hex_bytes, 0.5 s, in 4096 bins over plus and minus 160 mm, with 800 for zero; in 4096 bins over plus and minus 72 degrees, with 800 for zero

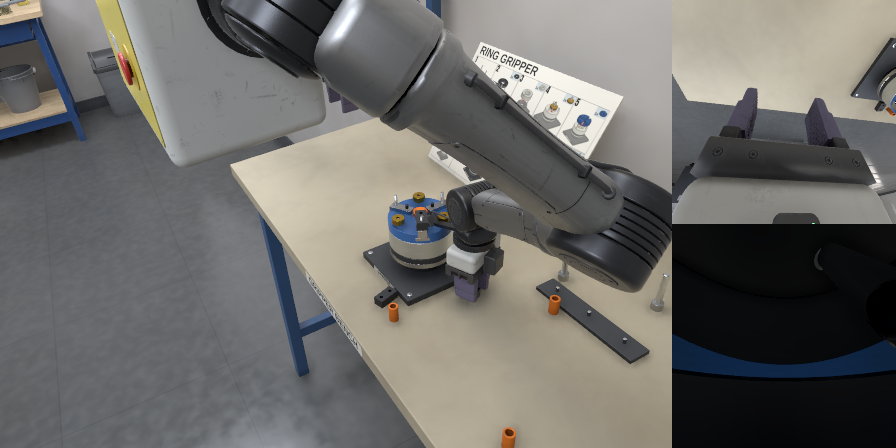R 168 675 727, 0 100 0, 66 0 76, 30. L -37 469 1131, 0 100 0, 41 0 -91, 60. Base. Camera 698, -7 58 82, 99 11 0

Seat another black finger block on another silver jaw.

7FD7FC81C7FD801804FFF8008008008008008005B8800800800
